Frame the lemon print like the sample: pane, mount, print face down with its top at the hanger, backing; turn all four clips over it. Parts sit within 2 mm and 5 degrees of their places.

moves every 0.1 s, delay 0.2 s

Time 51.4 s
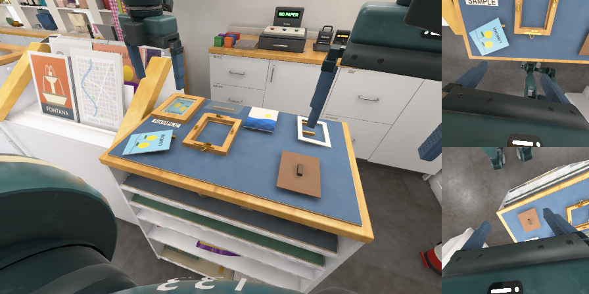C541 R544534301499600500413499549110e600492253 L464544362500600499587500451110e409495312 E530541

hold
B500501500
B500503501
B501507502
B502511504
B502515505
B502519505
B502522506
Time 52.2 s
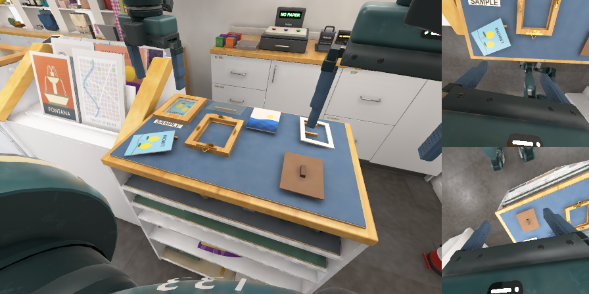C541 R544534301499600500413499549110e599492253 L464544362500600499587500452110e408495312 E530541

B503525507
B504528509
B504530509
B504532510
B504535510
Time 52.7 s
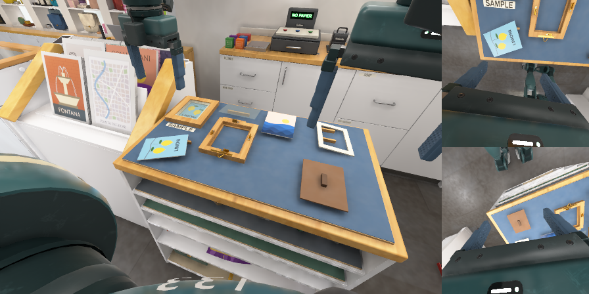C541 R544534301499600500413499549110e599492254 L464544362500600499587500452110e407495312 E530541

B504537511
B504538512
B504539512
B505540512
B505541512
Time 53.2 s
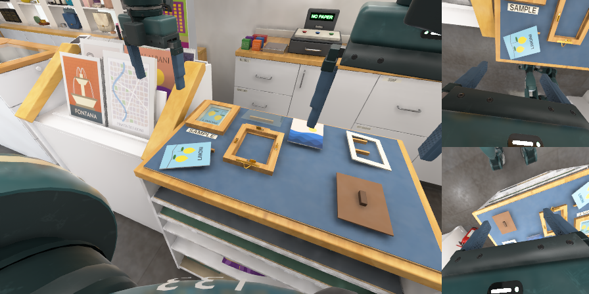C541 R544534301499600500413499549110e598492254 L464544362500600499587500452110e407495312 E530541

B505541512
B504540512
B504540512
B505539512
B505538511
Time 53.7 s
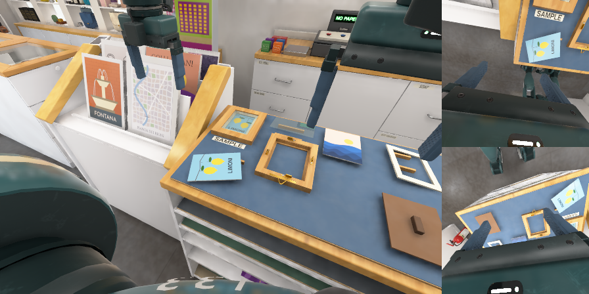C541 R544534301499600500413499549110e598492254 L464544362500600499587500452110e407495313 E530541

B504536511
B504535511
B504533510
B504529509
B503526508
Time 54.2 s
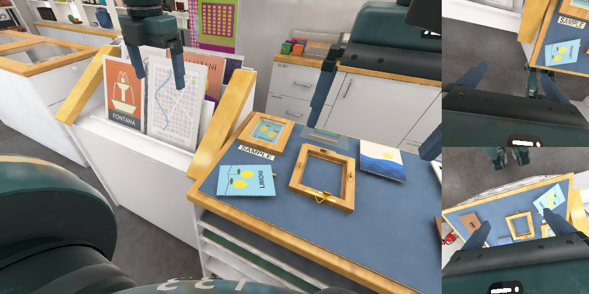C541 R544534301499600500413499549110e599492254 L464544362500600499587500451110e408495313 E530541

B503524507
B502521506
B502518505
B502514504
B501510503
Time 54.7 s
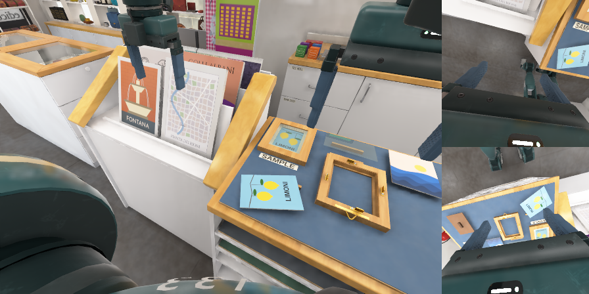C541 R544534301500600500413499549110e600492253 L464544362500600499587500452110e409495312 E530541

B501506502
hold
hold
hold
hold
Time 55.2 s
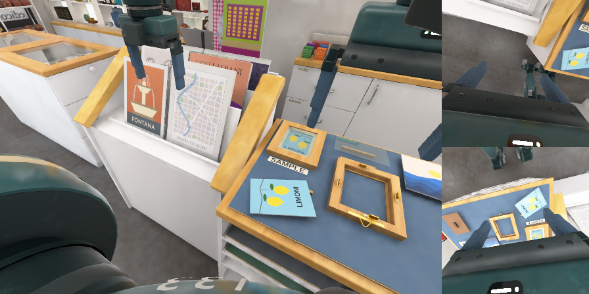C541 R544534301500600500413499549110e600492253 L464544362500600499587500451110e409495312 E530541

hold
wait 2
E499500
E485501
E457504
E422507
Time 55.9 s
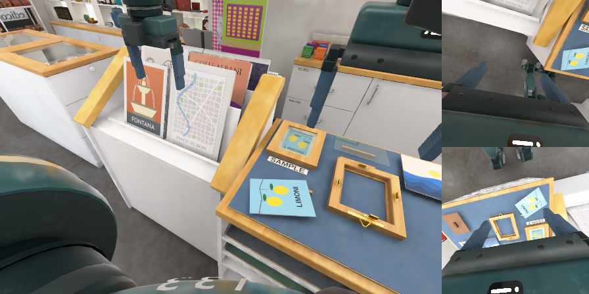C541 R544534301499600500413499549110e600492253 L464544362500600499588500452110e409495312 E530541

E391510
E371512
E367512
E379511
E406509
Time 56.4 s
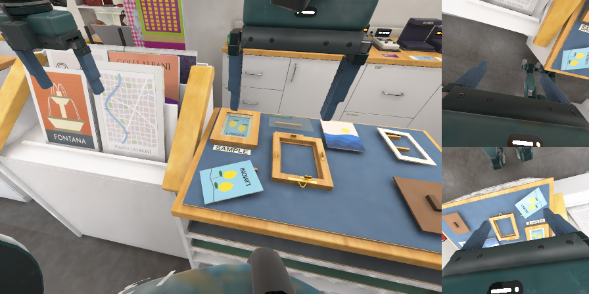C544 R508533314499600500400499505110e580491296 L410543332500600499600500496110e383494262 E503544

E443505
hold
hold
hold
hold
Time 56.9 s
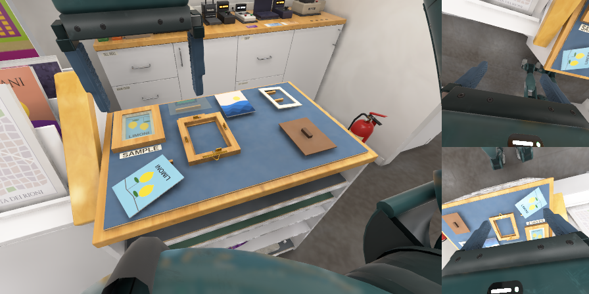C546 R477533310499600500406499466110e550491322 L379542289500600499594500535110e381493215 E480546

hold
hold
R499501507506510499496 L483503494502498499500
R497503516513521499483 L465506487505496498500
R493511527518530500500 L454507481513489494500
R492520537521535503482 L457506480520482490500
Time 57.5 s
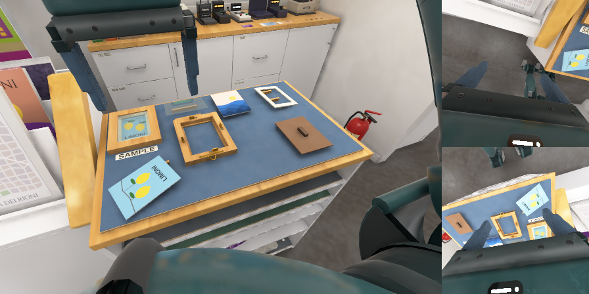C546 R476533313501600508402502479099e548488320 L371543286502600503592498538110e379497210 E480546

R492527543522534505500e487492492 L478503485522478487500
R491528544521530506500 L500499492521479485500
R490532547521528508489 L519495498522480483500
R488536550521528511500 L530494502523480480500e499599502
R487539552522528513488 L533495504521481479500e507583509
